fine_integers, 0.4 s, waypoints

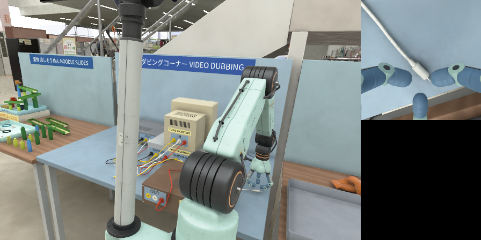R 519 -81 32, 0 0 -100, 57 -82 0, 25, tips 0 -20 132, 18 11 132, -18 10 132. Base. Camera -453 -115 622, 87 40 -29, 43 -90 4
51945,-8139,3235,-29944,-9454,48,2524,0,-2011,13244,1825,1064,13234,-1822,966,13219,0,0,0

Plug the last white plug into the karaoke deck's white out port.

51350,-7466,-244,-29981,-9325,57,2530,0,-2059,13185,1808,1048,13225,-1865,928,13192,-4,19,0
